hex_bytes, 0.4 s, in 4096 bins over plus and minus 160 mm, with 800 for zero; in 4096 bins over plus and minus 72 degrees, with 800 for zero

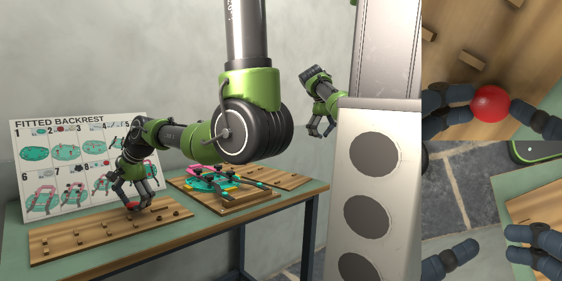R 428 188 1022, 0 100 0, -90 0 -44, 23, tips 0 -20 129, 12 20 131, -12 20 131. L -221 333 715, 0 100 -1, -87 0 49, 31, tips 0 24 129, 12 -24 130, -12 -23 130. Base. Camera 355, 0 19 98, 100 0 0

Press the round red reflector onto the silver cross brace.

800800800800800800D0F8008008008008008008008008005666D95197FE800807DF780080080080080F7F8800800800800800800
